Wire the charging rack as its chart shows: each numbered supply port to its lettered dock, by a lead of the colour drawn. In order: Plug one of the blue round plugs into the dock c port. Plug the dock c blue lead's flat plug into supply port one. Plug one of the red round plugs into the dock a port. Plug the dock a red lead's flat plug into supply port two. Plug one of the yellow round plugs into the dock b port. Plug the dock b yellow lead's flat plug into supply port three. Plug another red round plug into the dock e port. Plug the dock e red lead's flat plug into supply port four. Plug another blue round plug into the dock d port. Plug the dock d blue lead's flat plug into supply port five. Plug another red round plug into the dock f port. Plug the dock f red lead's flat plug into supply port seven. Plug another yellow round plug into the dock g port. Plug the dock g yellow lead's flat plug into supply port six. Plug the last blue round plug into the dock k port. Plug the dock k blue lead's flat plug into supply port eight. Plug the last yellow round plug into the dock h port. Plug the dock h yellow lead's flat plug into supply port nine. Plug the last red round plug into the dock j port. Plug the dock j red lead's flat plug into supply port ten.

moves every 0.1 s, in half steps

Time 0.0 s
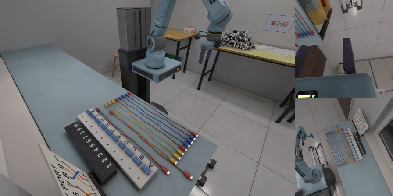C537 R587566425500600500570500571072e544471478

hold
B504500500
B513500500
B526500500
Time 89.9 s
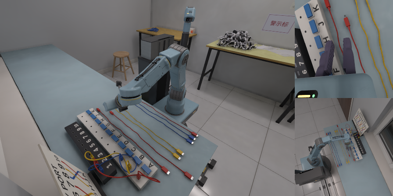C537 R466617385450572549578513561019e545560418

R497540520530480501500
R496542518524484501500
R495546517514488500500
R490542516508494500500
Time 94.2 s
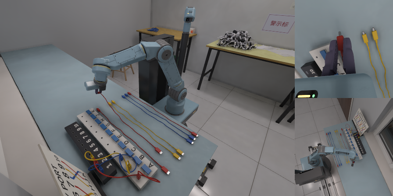C537 R438614414468592525583514554011e527559434

R521454447476526499500
R521454445475526497500
R523462445473526499500
R529472442475526500500
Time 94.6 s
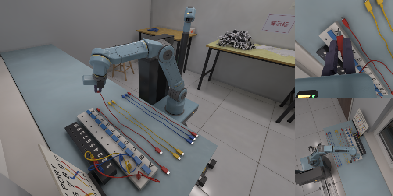C537 R442605404473595514591521535011e529559433

R535484439475526500500
R539494437475526500500e516492501
R540498436473526499500
R540500436473526499500
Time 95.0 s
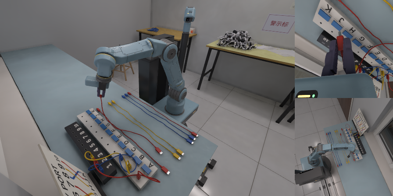C537 R451603388474597499596526509011e532558432

R542500435475526500500
R542500435475526500500
R542500435473526499500
R540498436473526499500
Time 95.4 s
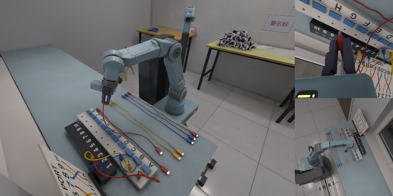C537 R460603374473595485596525484011e538556431

R540500436475526500500
R540498436475524500500
R540498436473526499500
R540498436473526499500
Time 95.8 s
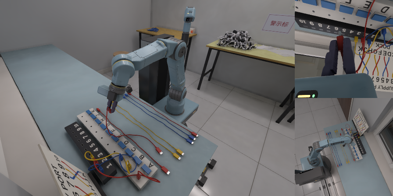C537 R469603359469591472590519461011e543555430

R535504439475526500500
R526510442475526500500
R511522452475526500500
R491538460475526500500
